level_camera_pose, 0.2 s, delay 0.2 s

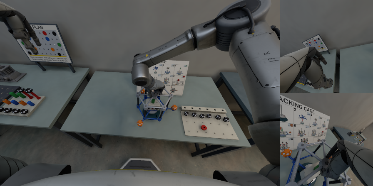R 93 482 391, 1 100 -1, 88 0 48, 20, tips 14 25 134, 16 74 135, 7 48 68, -11 47 60. L -402 175 383, 0 100 0, 47 0 -89, 35, tips 13 -16 134, 16 -87 136, 7 -47 80, -11 -43 71. Base. Camera 1487, 0 77 64, 100 0 0
R523620348501600499588500548020t500500500i500500500m500500500r500500500 L400544346500600500547500411035t500500500i500500500m500500500r500500500 B500500500

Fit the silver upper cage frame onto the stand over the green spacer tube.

R523621348501600498588500548027t499494500i500506500m500500501r500500501
